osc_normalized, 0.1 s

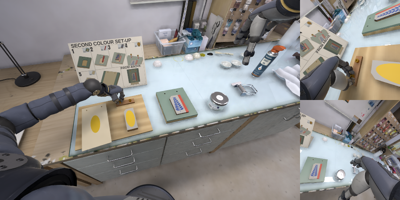R 537 -150 422, 0 0 -100, 100 0 0, 96, tips 15 -12 123, 21 106 124, 4 106 125, -13 107 122, -28 104 102. L 532 314 38, 0 0 -100, -96 27 0, 7, tips 14 -35 124, 24 -58 125, 6 -58 125, -10 -40 60, -21 -40 55. Base. Camera 124 20 619, 61 16 -77, 26 -97 0

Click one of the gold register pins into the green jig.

[0.000, 0.000, 0.000, 0.000, 0.000, 0.000, -1.00, 0.000, 0.000, 0.000, 0.000, 0.000, 0.000, 0.000, 0.000, 0.000, 0.000, 0.000, 0.000, 0.000, 0.000, 0.000, 0.000, 0.000, 0.048, 0.000, 0.000, 0.000, 1.00, 0.000, 0.000, 0.000, 0.000, 0.000, 0.000, 0.000, 0.000, 0.000, 0.000, 0.000, 0.000, -0.002, -0.006, -0.009, 0.000, 0.000, 0.000]
